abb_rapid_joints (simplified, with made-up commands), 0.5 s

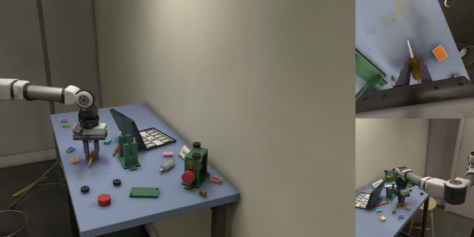R joints -74 91 95 111 91 85 85, 680 154 16, 0 1 -100, -85 52 0, 22. Torso joints 605. Base. Camera 304 -1002 603, 51 79 -35, 84 -54 0
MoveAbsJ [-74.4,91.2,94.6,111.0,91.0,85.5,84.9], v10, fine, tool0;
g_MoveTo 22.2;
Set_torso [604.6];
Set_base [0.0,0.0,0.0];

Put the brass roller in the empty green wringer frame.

MoveAbsJ [-74.0,94.5,90.2,110.5,86.1,88.5,81.3], v40, fine, tool0;
g_MoveTo 0.0;
Set_base [0.0,0.1,0.0];
